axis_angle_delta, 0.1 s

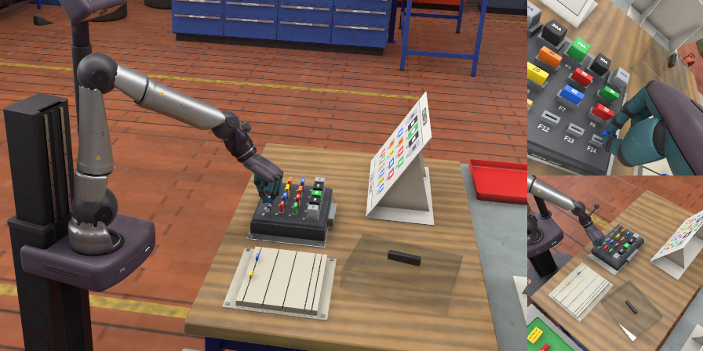R 437 260 91, 3 0 -100, 99 14 3, 0, tips 15 37 124, 17 52 125, 6 44 64, -10 41 57, -22 41 52. Base. Camera 1057 -1339 935, -34 85 -41, 92 38 3

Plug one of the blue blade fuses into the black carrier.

position: -1.6 6.1 -0.2; rotation: -0.08 0.04 -1.00 1.0; gripper: 0.0; thumb: 0.1 0.8 -0.3; index: 0.1 -1.0 -0.4; middle: 0.0 0.1 -0.1; ring: 0.0 0.0 0.0; little: 0.0 0.1 -0.1
